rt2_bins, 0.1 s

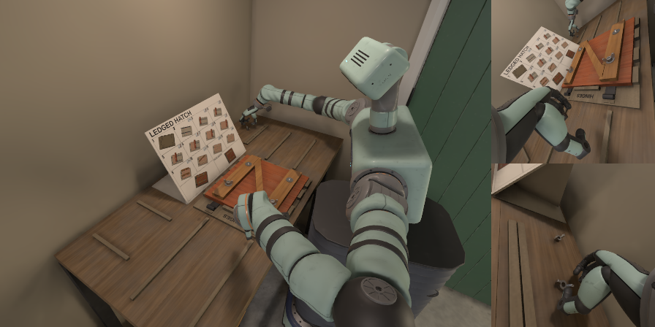R 607 -499 28, 0 0 -100, 92 38 0, 17, tips 14 19 90, 14 60 91, 5 37 62. L 394 252 122, 0 0 -100, -64 77 0, 27, tips 13 -12 91, 13 -67 91, 6 -37 62. Base. Camera 250 709 713, 23 -76 -60, -95 -30 1

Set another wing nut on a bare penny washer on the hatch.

0 129 128 124 128 128 128 201 128 128 128 128 128 128 128 128 128 128 128 128 128 128 128 170 128 128 128 128 128 128 128 128 128 128 128 128
